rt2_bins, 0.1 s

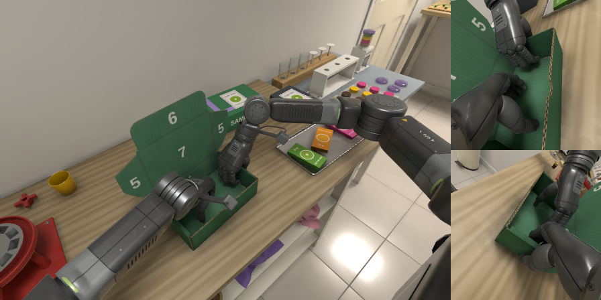R 507 -119 17, 1 -10 -99, -8 99 -10, 3, tips 15 37 125, 21 54 121, 4 55 122, -12 54 117, -27 54 109. L 495 9 16, 0 0 -100, -64 77 0, 69, tips 15 -5 124, 21 -91 125, 4 -88 124, -13 -89 122, -28 -91 109. Base. Camera 167 179 585, 57 -43 -70, -63 -77 -4

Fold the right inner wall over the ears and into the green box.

0 128 128 127 122 128 128 254 128 121 132 128 128 128 128 128 128 128 128 128 128 128 128 128 128 128 128 128 128 76 128 128 128 128 128 128 128 128 128 128 128 128 128 128 128 128 128 128
